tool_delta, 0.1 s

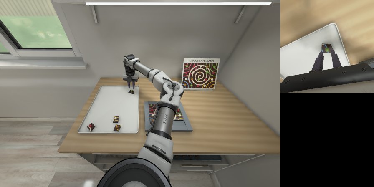R -72 474 605, -1 100 0, 98 1 -19, 25. Base. Head -8 42. Camera 535, 0 67 74, 100 0 0

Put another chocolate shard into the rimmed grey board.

R500500505500500500500 B500500500
